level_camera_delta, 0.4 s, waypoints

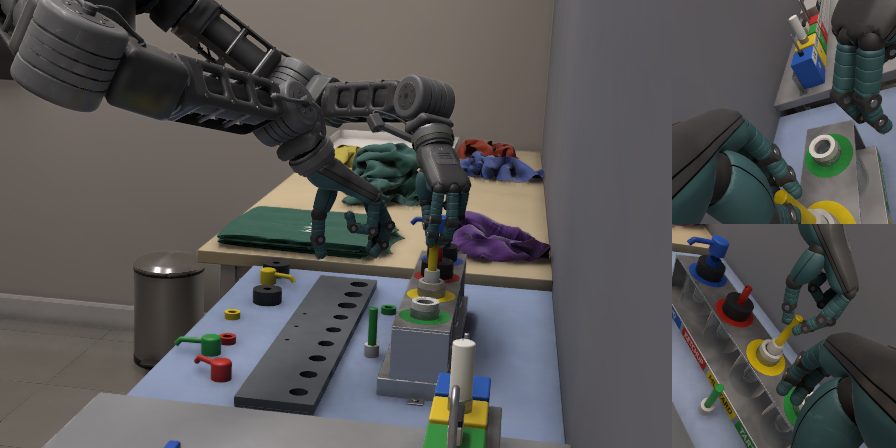R 30 367 1402, 0 100 1, 95 -1 32, 62, tips 15 8 125, 24 86 125, 6 85 125, -10 40 66. L 160 364 1476, -2 100 -5, -32 4 95, 4, tips 15 -37 124, 24 -55 125, 5 -56 125, -10 -44 55. Base. Camera 559, 1 23 97, 100 -4 0

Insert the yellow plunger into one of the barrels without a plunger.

R500500500t500500500i500500500m501500500r500500500 L500506500500500500496t502487495i498509497m501506497r500500500 B500500500
